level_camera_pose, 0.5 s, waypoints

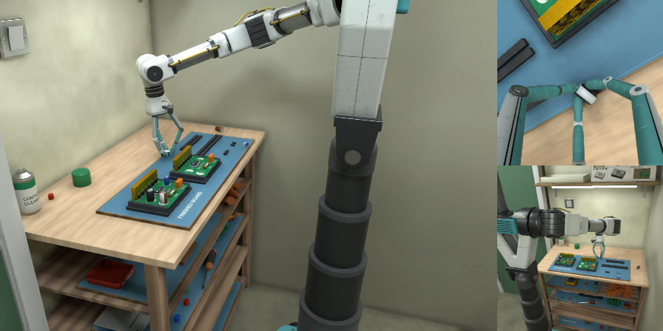R -260 543 1261, 14 99 3, -97 15 -18, 15, tips 0 -11 197, 15 7 199, -13 4 198. Base. Camera 567, 1 42 91, 100 -3 0
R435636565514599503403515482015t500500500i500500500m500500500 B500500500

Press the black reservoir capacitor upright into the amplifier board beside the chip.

R435633565514599503403515482000t500505499i484493495m514499496
